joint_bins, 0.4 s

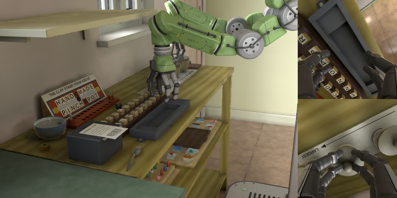R joints -10 -6 65 56 115 154 59, 513 -122 105, 0 0 -100, 42 91 0, 16, tips 19 -16 147, 18 16 146, -18 17 147, -18 -17 147. L joints 28 -36 81 67 122 145 59, 383 359 79, 0 0 -100, -82 57 0, 73, tips 19 45 146, 18 -44 146, -18 -44 146, -18 45 146. Torso joints 696. Base. Camera -61 1462 453, 39 -87 -31, -91 -40 -3

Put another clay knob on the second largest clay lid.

128 128 127 129 129 127 129 62 128 122 128 128 133 128 128 135 128 128 120 129 128 128 128 128 128 128 128 149 128 128 128 128 128 128 128 128 128 128 128 128 128 128 128 128
